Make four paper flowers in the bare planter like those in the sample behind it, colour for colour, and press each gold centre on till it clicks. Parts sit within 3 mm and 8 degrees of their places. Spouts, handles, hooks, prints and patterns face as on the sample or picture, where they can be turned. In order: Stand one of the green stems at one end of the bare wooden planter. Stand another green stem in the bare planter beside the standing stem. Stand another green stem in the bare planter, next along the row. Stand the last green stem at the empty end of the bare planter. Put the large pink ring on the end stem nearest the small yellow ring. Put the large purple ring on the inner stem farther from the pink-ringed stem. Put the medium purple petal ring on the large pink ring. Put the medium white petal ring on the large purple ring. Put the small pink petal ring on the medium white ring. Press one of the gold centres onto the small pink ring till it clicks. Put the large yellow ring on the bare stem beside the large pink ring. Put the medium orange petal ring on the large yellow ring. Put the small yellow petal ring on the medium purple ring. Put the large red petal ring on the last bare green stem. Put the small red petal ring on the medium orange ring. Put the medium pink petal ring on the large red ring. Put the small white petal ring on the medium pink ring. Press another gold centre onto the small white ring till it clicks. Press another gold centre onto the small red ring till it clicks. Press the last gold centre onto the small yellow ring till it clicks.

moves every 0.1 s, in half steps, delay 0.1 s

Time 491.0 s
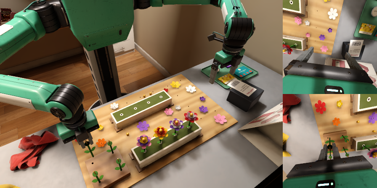C545 R451638330500600500587500550017e361579356 L584629398500600500587500550110e597574491

R541468591
R542476595500500500500
R541482596e539488489 Le498502495
R541486596
R542490595 L498498501
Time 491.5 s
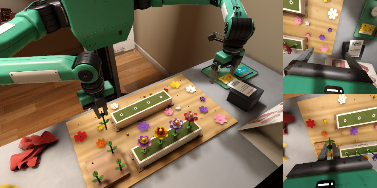C545 R462631355500600500587500550017e368575354 L584630398500600500587500550110e597574491

R542496595
R536506587
R530514572
R518520545
R506522519
